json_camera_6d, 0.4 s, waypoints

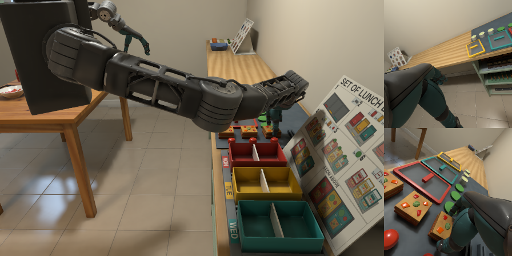R 297 2 1014, 2 91 42, -1 -42 91, 39, tips 15 10 125, 15 83 125, 6 44 74, -10 40 66. L -268 -354 1311, 3 90 44, -87 24 -43, 96, tips 15 12 123, 21 -106 124, 4 -106 125, -13 -107 122. Base. Camera 495, -3 -90 -44
{"right": {"position": [0.297, 0.002, 1.014], "rotation": [-1.000, 0.024, 0.000, -0.010, -0.419, 0.908], "gripper": 0.039, "thumb": [0.015, 0.010, 0.125], "index": [0.015, 0.083, 0.125], "middle": [0.006, 0.044, 0.074], "ring": [-0.010, 0.040, 0.066]}, "left": {"position": [-0.268, -0.354, 1.311], "rotation": [0.494, 0.374, -0.785, -0.869, 0.241, -0.432], "gripper": 0.096, "thumb": [0.015, 0.012, 0.123], "index": [0.021, -0.106, 0.124], "middle": [0.004, -0.106, 0.125], "ring": [-0.013, -0.107, 0.122]}, "base": [0.000, 0.000, 0.000]}

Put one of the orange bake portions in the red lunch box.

{"right": {"position": [0.297, 0.003, 1.014], "rotation": [-0.999, 0.030, 0.010, -0.003, -0.423, 0.906], "gripper": 0.020, "thumb": [0.016, 0.016, 0.125], "index": [0.016, 0.075, 0.125], "middle": [0.006, 0.044, 0.071], "ring": [-0.010, 0.040, 0.063]}, "left": {"position": [-0.268, -0.354, 1.311], "rotation": [0.494, 0.374, -0.785, -0.869, 0.241, -0.432], "gripper": 0.096, "thumb": [0.015, 0.012, 0.123], "index": [0.021, -0.106, 0.124], "middle": [0.004, -0.106, 0.125], "ring": [-0.013, -0.107, 0.122]}, "base": [0.000, 0.000, 0.000]}
